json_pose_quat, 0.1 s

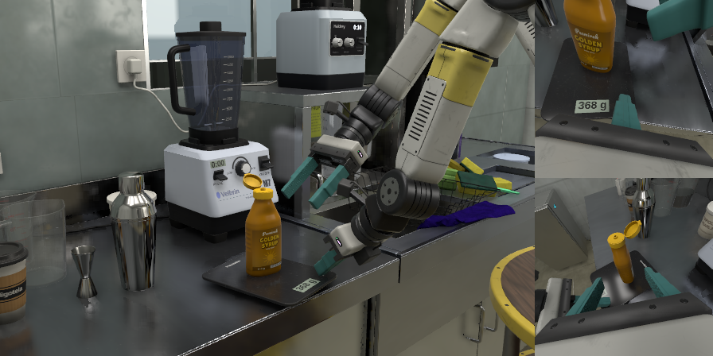R 582 -303 978, 63 45 -63, 59 -81 0, 82. L 541 -236 854, 47 -53 -70, -75 -67 0, 0. Camera 602 765 1275, 4 -97 -24, -100 -4 -1
{"right": {"position": [0.582, -0.303, 0.978], "rotation": [0.132, -0.860, -0.279, -0.407], "gripper": 0.082}, "left": {"position": [0.541, -0.236, 0.854], "rotation": [0.157, 0.842, -0.377, 0.352], "gripper": 0.000}}

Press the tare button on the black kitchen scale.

{"left": {"position": [0.540, -0.234, 0.866], "rotation": [0.156, 0.843, -0.377, 0.351]}}
